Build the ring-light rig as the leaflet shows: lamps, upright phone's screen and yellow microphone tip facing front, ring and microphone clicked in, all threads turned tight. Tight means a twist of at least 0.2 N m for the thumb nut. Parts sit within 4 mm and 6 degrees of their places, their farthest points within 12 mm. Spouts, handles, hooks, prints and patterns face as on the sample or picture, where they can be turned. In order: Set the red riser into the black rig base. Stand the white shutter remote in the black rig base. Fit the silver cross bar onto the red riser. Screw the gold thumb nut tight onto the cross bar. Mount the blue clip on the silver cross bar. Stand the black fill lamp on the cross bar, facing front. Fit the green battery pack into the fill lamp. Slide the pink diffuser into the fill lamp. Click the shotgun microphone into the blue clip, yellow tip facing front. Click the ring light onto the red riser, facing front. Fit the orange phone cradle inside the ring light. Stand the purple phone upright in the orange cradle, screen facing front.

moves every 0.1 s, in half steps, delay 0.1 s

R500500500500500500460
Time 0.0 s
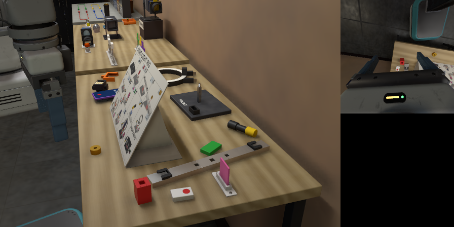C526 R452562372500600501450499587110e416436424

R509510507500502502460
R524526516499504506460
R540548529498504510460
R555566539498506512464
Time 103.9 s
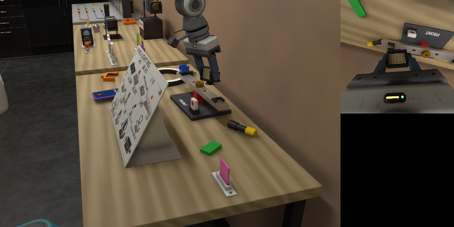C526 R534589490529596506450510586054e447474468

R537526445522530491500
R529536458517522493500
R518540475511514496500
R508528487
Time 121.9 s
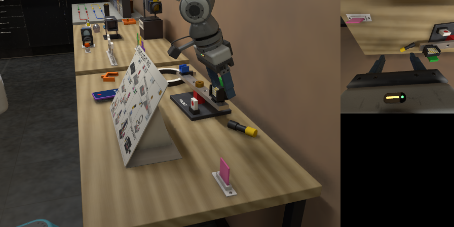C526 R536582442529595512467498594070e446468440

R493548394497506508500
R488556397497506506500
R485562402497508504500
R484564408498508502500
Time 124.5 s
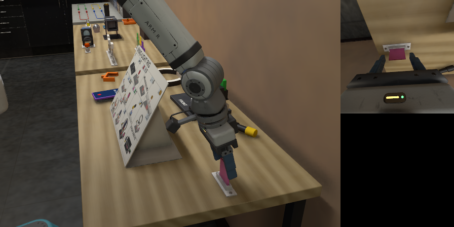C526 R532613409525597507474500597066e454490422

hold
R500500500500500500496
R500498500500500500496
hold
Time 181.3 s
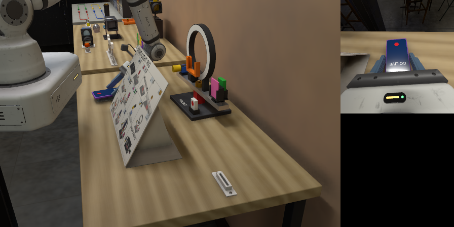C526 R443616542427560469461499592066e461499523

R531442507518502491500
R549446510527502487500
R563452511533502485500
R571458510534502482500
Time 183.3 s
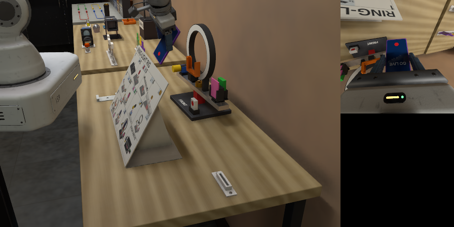C526 R500567528514589542460466585066e448439472

R551448455491508463500
R552454459488508464500
R552460464486508465500
R556470473484510466500
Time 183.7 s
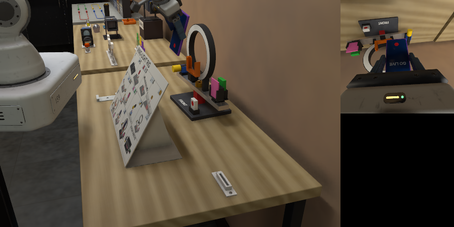C526 R511558520539586534459483589066e441434467

R553484483481512469500
R542510492484512476500
R528528499490510487500
R515524505497504493500
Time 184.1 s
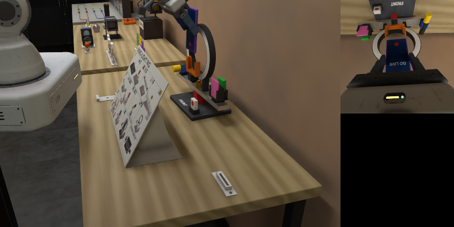C526 R520559517555581521464500593066e444437471

hold
hold
hold
R497506499
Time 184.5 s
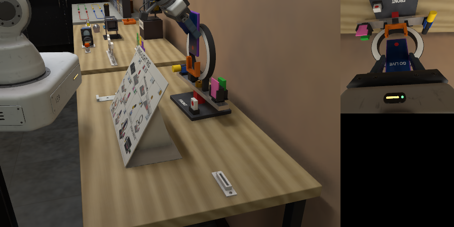C526 R520560517556580521465500594066e445437472

R495514498
R493516499
R496516500
R498516501
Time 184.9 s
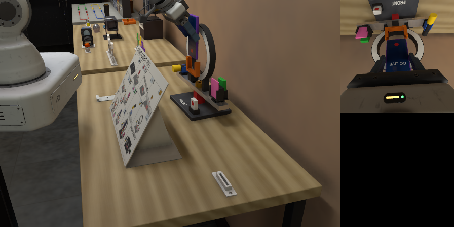C526 R519563517556580521465500594066e446439473

R500520500
R500528500
R500538500
R498542501
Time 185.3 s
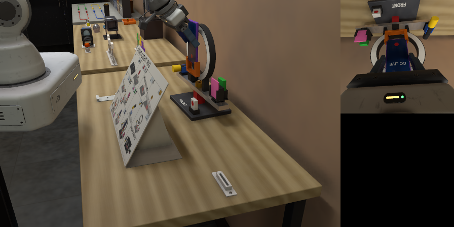C526 R519569517556580521465500594066e450442476

R498538501
R498526501
R499512498
R499504498
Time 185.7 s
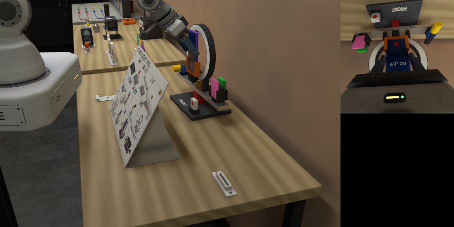C526 R519575517556580521465500594066e454445479

hold
hold
R498502501501502502514
R498500501
R500500500500500500500
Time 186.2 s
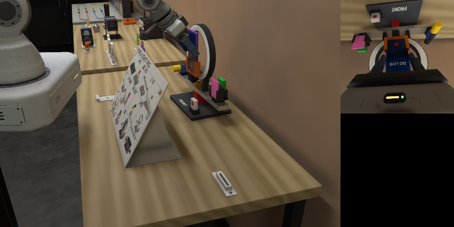C526 R519575517556580521465500594073e454445479

hold
hold
hold
R485488495
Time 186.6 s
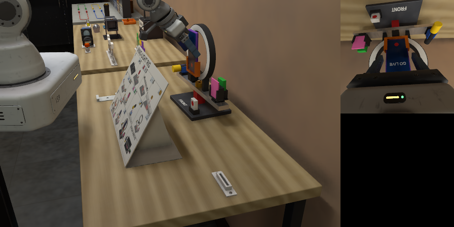C526 R519575517556580521465500594080e454445479

R472474490
R456456483499500498500
R449446480497502499500
R439436477497502499500
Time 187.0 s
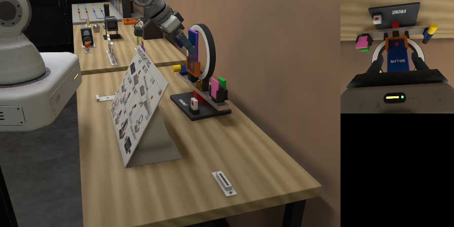C526 R513569515557580521465501594080e445438475

R434430477499502498500
R442438478500500500500
R456454483502498504500
R479476491
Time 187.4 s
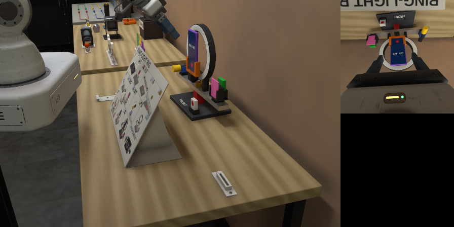C526 R501556510557579520466501594080e430430464

hold
hold
hold
R500500500
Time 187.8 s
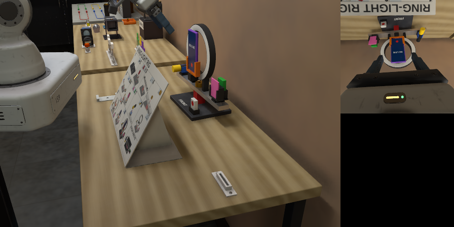C526 R499554510556580521465500594080e428429463

hold
hold
hold
hold
